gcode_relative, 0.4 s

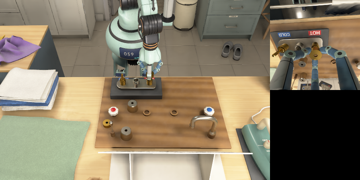R 408 95 980, -1 0 -100, 55 84 -1, 29, tips 0 -20 146, 20 12 146, -20 11 146. Base. Camera 1221 68 1738, -68 -3 -73, -2 100 -3

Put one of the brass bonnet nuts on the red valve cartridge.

G91 G1 X-0.8 Y-0.1 Z-19.1 A0.0 B0.0 C0.0 S13.8
